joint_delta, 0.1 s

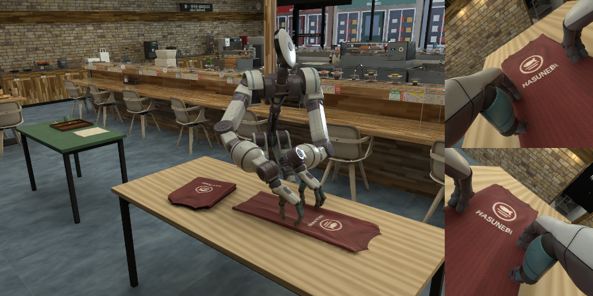R joints 90 32 -72 56 85 -47 -26, 939 -209 43, -1 0 -100, 75 66 -1, 54, tips 21 21 153, 30 95 154, 5 96 155. L joints 65 -1 -44 77 -11 -100 77, 806 -60 43, 0 0 -100, -76 -65 0, 54, tips 21 -21 153, 30 -95 155, 6 -96 155. Torso joints 450. Base. Camera 2468 -740 909, -94 13 -30, 15 99 -4

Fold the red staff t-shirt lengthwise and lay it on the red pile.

R493497505492504508488501t500500500i500500500m500500500 L497500500494498508503501t500500500m500500500 B500500500
